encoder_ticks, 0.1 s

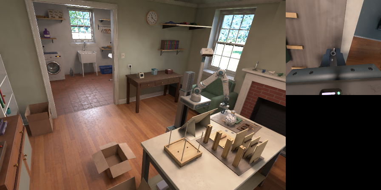R joints -34 32 -5 129 7 19 97, 396 187 27, 1 -1 -100, -96 -27 -1, 15. Torso joints 495. Base. Camera 1416 -1686 1062, -79 46 -42, 48 88 5
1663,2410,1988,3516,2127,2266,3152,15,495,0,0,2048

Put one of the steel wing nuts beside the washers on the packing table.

1647,2353,1971,3515,2118,2325,3160,0,495,0,0,2048
